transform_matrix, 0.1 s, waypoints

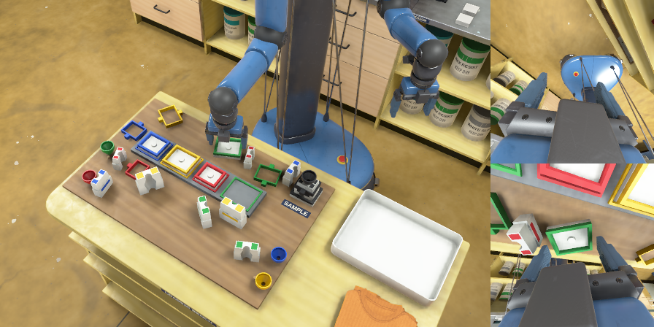R 254 -383 53, -18 8 -98, -40 -92 0, 91. L 330 172 107, 0 0 -100, -19 -98 0, 94. Base. Camera 1173 -580 1188, -58 16 -80, 27 96 0
right matrix: 0.897 -0.402 -0.184 0.254 -0.395 -0.916 0.076 -0.383 -0.199 0.004 -0.980 0.053; gripper: 0.091
left matrix: 0.981 -0.192 0.002 0.330 -0.192 -0.981 0.002 0.172 0.002 -0.002 -1.000 0.107; gripper: 0.094
base: 0.000 0.000 0.000

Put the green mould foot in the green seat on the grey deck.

right matrix: 0.897 -0.401 -0.183 0.254 -0.394 -0.916 0.077 -0.382 -0.199 0.003 -0.980 0.053
left matrix: 0.982 -0.186 -0.001 0.330 -0.186 -0.982 -0.001 0.172 -0.001 0.001 -1.000 0.107
